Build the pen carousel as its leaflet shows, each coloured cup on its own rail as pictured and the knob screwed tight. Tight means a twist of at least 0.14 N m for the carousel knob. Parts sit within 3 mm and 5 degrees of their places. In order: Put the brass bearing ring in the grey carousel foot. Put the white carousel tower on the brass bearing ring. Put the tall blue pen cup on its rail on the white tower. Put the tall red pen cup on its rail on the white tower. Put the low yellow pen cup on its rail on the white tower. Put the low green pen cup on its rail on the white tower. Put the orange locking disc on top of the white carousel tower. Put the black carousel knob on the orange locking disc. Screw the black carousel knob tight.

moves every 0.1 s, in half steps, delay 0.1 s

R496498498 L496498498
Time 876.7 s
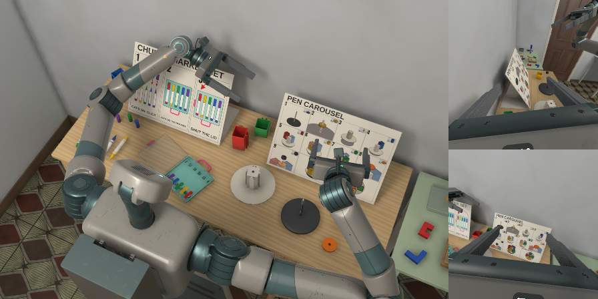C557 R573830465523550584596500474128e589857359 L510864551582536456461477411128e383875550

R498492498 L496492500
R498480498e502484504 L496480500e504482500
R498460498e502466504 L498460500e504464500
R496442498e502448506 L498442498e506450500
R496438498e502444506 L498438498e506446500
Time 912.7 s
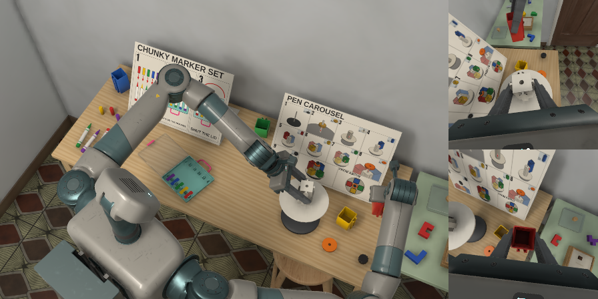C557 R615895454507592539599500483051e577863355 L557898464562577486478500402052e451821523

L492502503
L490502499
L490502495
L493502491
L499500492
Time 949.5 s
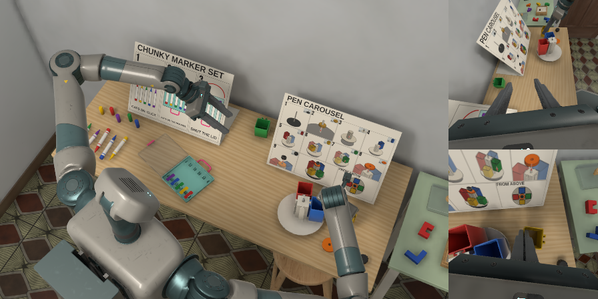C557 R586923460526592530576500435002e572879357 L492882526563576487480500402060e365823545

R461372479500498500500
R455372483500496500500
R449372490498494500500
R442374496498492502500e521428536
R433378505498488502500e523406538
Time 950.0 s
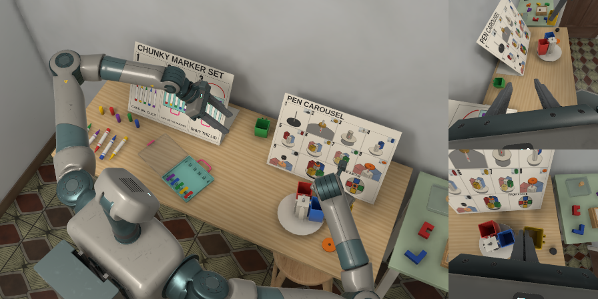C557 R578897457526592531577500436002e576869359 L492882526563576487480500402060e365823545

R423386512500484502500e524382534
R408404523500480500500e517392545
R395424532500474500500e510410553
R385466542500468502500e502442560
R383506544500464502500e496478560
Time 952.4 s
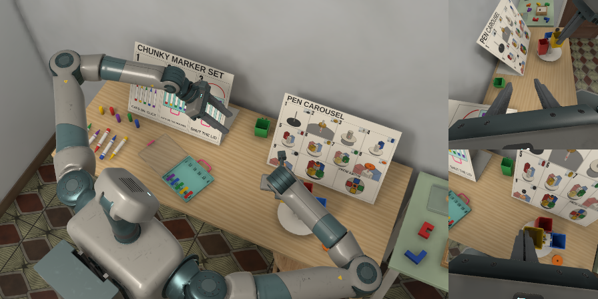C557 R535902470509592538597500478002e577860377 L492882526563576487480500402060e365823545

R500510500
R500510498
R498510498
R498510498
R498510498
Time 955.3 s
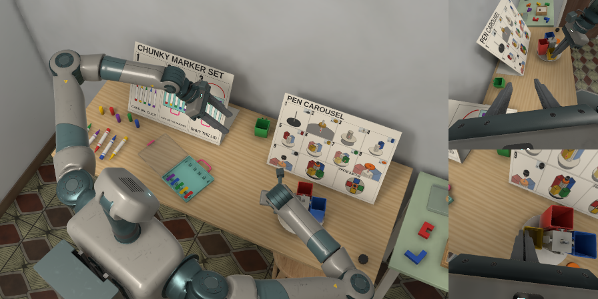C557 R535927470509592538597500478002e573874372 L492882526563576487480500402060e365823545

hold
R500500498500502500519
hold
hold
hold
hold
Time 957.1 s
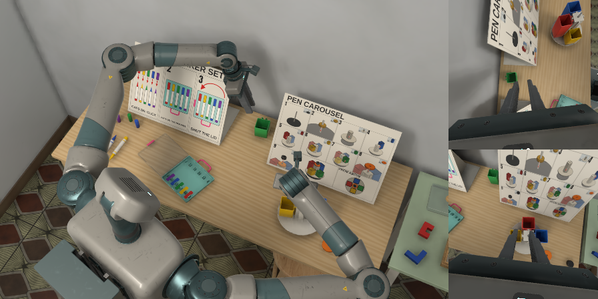C557 R548889465515589543594500467031e579853366 L514889547528596491472499404024e411818542

R612434450510520495515 L532620526504500504503
R620462447510522495500 L521618518504500502500
R624488445510522495512e491494401 L513608509504500500495
R624516445510522495500e487502401 L508590505
R622538447509520493500 L504570502
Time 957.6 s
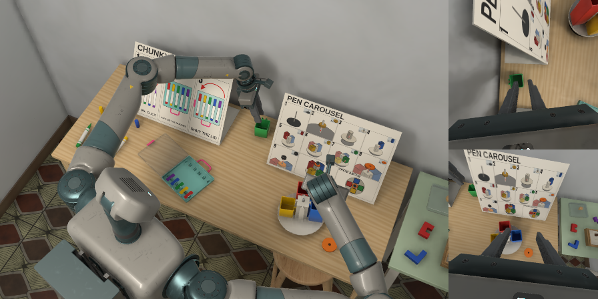C557 R572877455524585546588500453073e579847348 L522912552523597492471499404022e424831540

R614558448509518493500 L500548500
R608572452509518493500 L500528500
R600584455509516493500 L498514500
R591592457506516494504 L498504500500500500500
R585600460506514494500
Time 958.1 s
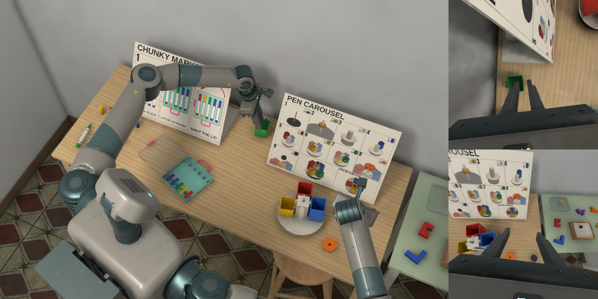C557 R597889445534581547581500441073e575850329 L522923553523597493471500404022e425837539

R577600466506514494497
R560588470504512494500
R544568479 L496498500
R523542488502506496500
hold
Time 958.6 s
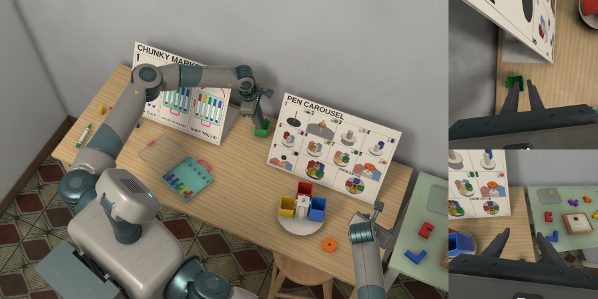C557 R612909438541578547575500434074e572856322 L523923553523597493471500404022e426837539

hold
hold
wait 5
R496496502 L496498500
hold
R496494502
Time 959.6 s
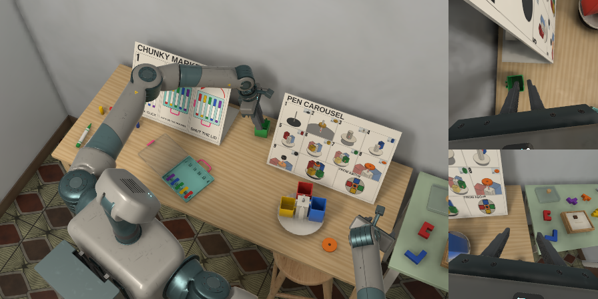C557 R614912437542578547574500433074e572857321 L522923553523597493471500404022e425837539

R498496502e503492508 L496498500
Re502496504
hold
hold
L500516500500502500500
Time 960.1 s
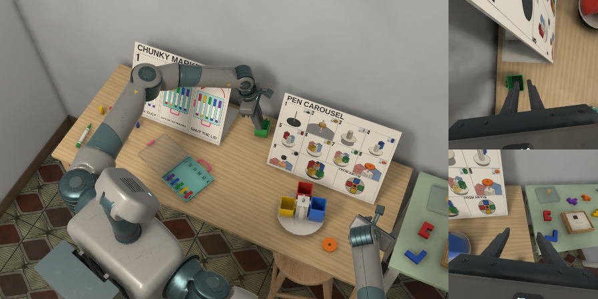C557 R614912437542578547574500433074e572856322 L522923553523597493471500404022e425837539

L502532500
L502548500500504500500
L504552500500506500500
L504548502
L502542500502504500500
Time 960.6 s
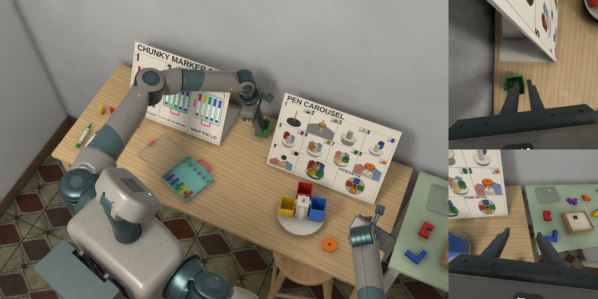C557 R614912437542578547574500433074e572856322 L523931553523597492469500405022e427841538

L500526500
hold
hold
hold
L498498500500500500478
hold
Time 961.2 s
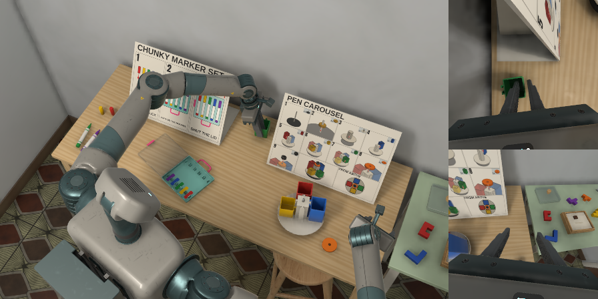C557 R614911437542578547574500433074e572856322 L524936553522597493468500405022e429845537

hold
hold
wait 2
L494474500
L488448499
L481426491
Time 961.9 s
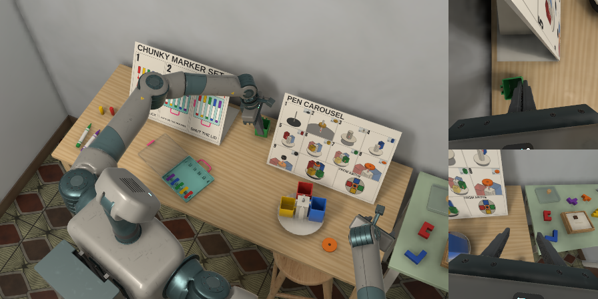C557 R614912437542578547574500433074e572856322 L524935553522597493468500405002e429845537

L472422472e469446518
Re502504506 L460430441e455442519
L450442410498500500500e449442518
L444452390
L443454379
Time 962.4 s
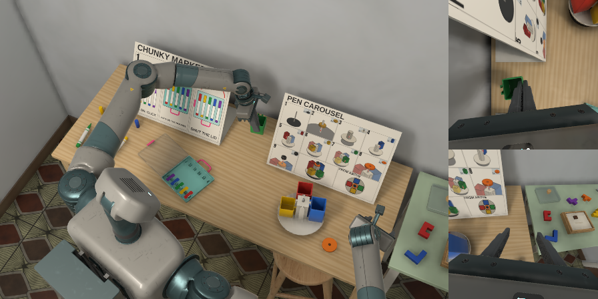C557 R614912437542578547574500433074e572856322 L518921545523597494468501405002e420833541

L447454376
L449454374498498502500
L453454374
L459452375e498454494
L465450373498498500500e511452489
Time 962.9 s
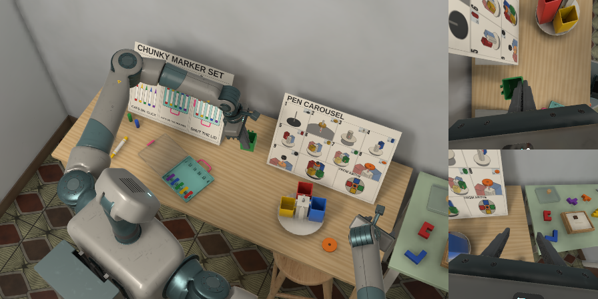C557 R614911437542578547574500433074e572856322 L507912520523597493469501405002e412822543

L471448372
L479448370498498500500
L487448371
L501448372498498502500
L515448373e579454458
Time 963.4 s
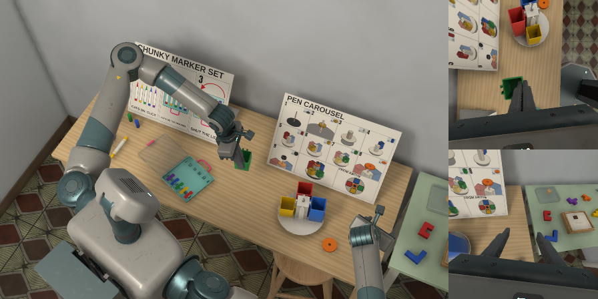C557 R614911437542578547574500433074e572856322 L502901493523597493470501405002e416812540

L533450376500496500500e592452447
L549454383500496500500e601458437
L568462391500496500500e605470433
L585470402498496500500e608482428
L600482415498496498500
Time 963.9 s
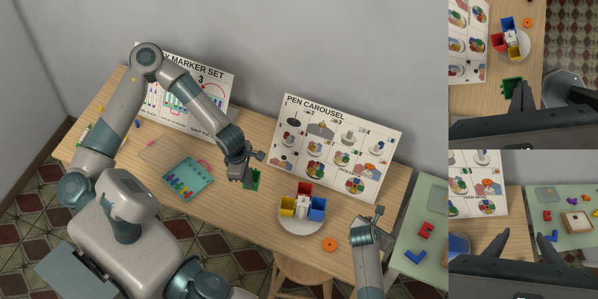C557 R614912437542578547574500433074e572856322 L510892468522597494473500404002e435802528

L610494426500494498500
L617508438
L616520446500496498500
L608532456500496496500
R496496500 L593540463500496496500
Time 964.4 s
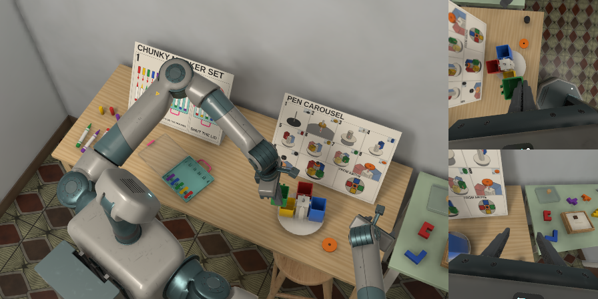C557 R614912437542578547574500433074e572856322 L533891452522597494476500403002e457804512

L572542471500496496500
L554540478
L533532488
L516526495
L504516498
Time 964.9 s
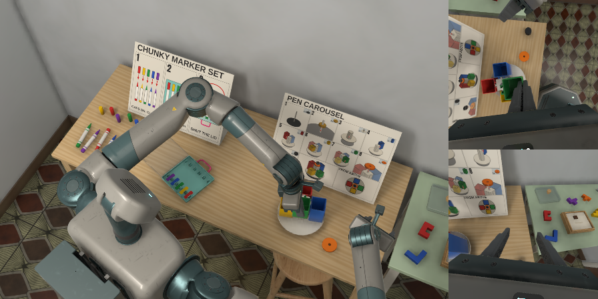C557 R614911437542578547574500433074e572856322 L549900446523597495478500402002e469813502

hold
hold
hold
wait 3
L498500502
L498504502
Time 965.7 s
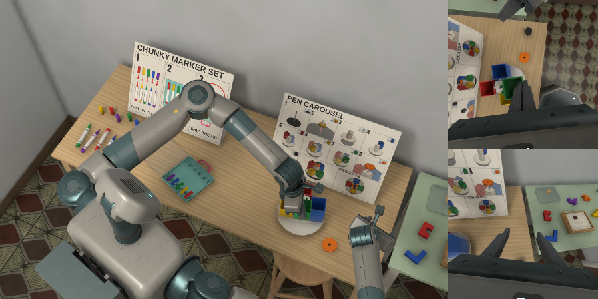C557 R614911437542578547574500433074e572856322 L550902446523597495478500402002e470814501

L498508502500498500500
L498510502
L498510500
L498510500
L498508500
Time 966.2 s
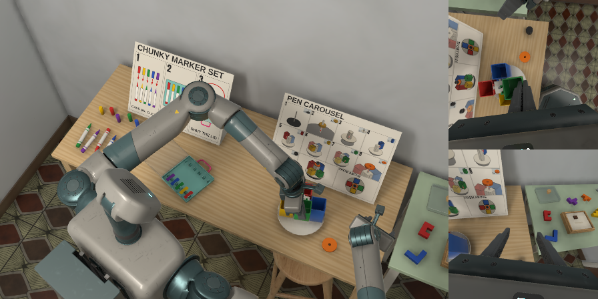C557 R614911437542578547574500433074e572856322 L550904446523597495479500402002e470816501

L498508500
L496508500
L496510500
L496508500
hold
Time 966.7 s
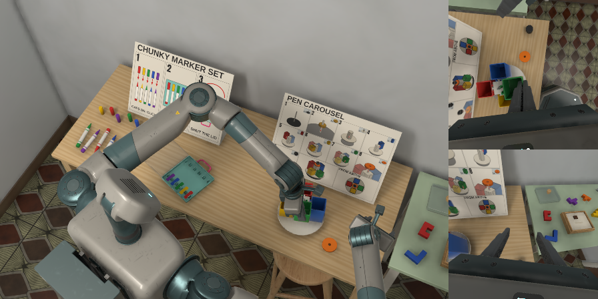C557 R614911437542578547574500433074e572856322 L550907446523597495479500402002e470817501

hold
hold
L496518500
L498538500
L498554500e513532491
L498558500
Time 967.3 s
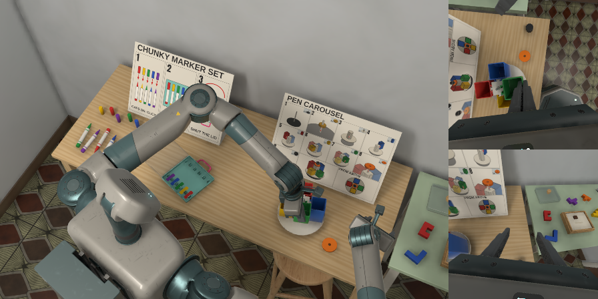C557 R614911437542578547574500433074e572856322 L550910446523597495479500402002e471819501

L498558500
L496560500
L498556500
L498550500
L498538500
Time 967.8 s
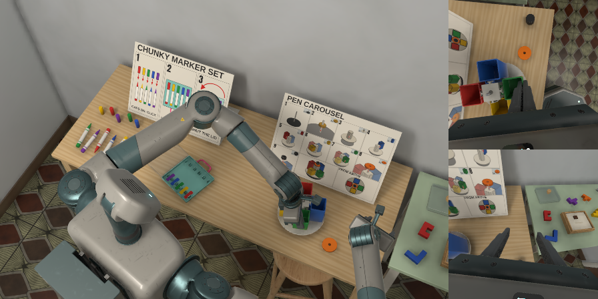C557 R614911437542578547574500433074e572856322 L550923446523597495479500402002e473826500

L496526500
L496514500
hold
hold
L498500500500500500519
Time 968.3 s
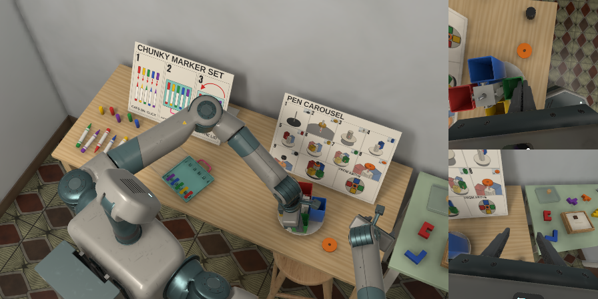C557 R614911437542578547574500433074e572856322 L550928446523597495479500402002e473830500

hold
hold
hold
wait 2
R470498498500492500500 L496468500
R438504495500486500500 L492438499
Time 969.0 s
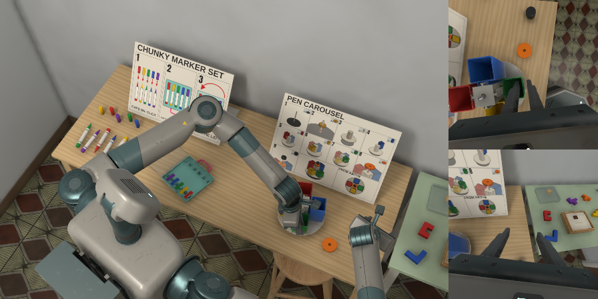C557 R614911437542578547574500433074e572856322 L550929446523597495479500402021e474830500

R406516491500480500500 L472410498500498496500
R387530488500480500500 L446402498498496494500
R380546489500480500500 L419402504497494490500
R380556489500480500500 L403410515497492486504e429420563
R390558490500482500500 L394420530497492486500e417422568
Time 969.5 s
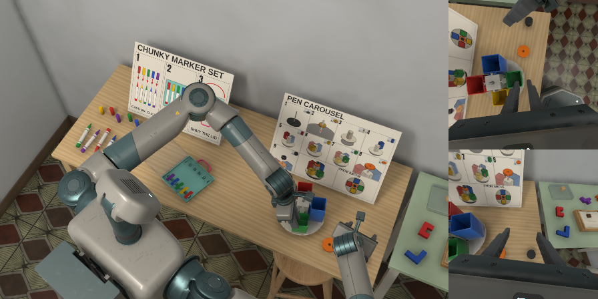C557 R596916436537578551582500443074e570856317 L543913446526596495481500402021e468818505

R402556491500484500500 L388430544497492486512
R420548492500486500500 L387440558497492486500
R438540495500490502500 L389448570497492486511
R458528497500492502500 L392458580497492488500e372476583
R472516498 L395464589497492488511e362484580
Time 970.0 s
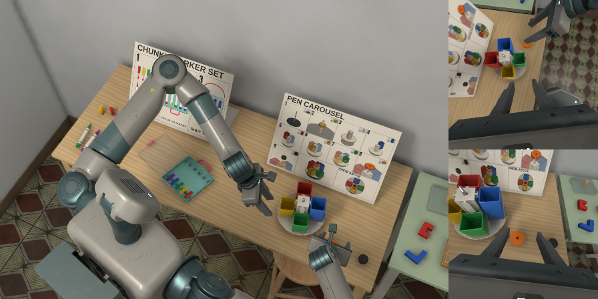C557 R577928434531578555588499452074e568860314 L521898455538592495487501401048e447805521

L401472597499492488500e354494576
L404476601499492488510e344504571
L408482608499492488500e337512562
R498498500 L412486612499494490509e328518554
L415488614499494490500e325524541
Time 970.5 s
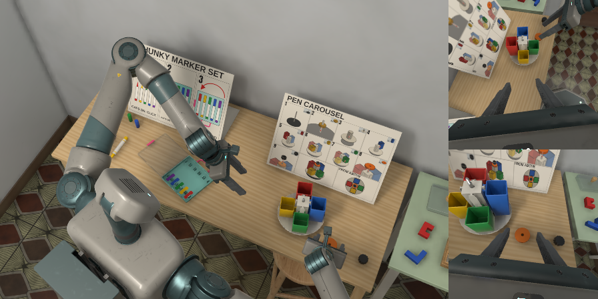C557 R574930434529578556589500454074e567861314 L501892476547588496492500400069e415804537

L419492616501494490500e325528529
L425494619501492488500e328534518
L429496621501494488500e331536506
L433498623501494488500e342538494
L435500628501494490505e353536485
